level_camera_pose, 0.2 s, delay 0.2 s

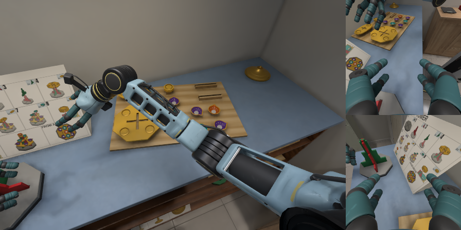R -315 393 349, -82 57 0, 0 0 100, 94, tips 19 -55 131, 19 55 131, -19 54 131, -19 -55 131. L -396 416 134, 70 58 42, 51 0 -86, 64, tips 19 40 131, 19 -40 131, -19 -40 131, -19 40 131. Base. Head -15 49. Camera 1409, 0 76 65, 100 0 0
R421598337418557500500500600094t500500500i500500500m500500500r500500500 L401604283570558542551500414064t500500500i500500500m500500500r500500500 B500500500 E500500

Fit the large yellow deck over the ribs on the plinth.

R420598337418558500500500600094 L400604283570558542551500414064t500500499 B500491483
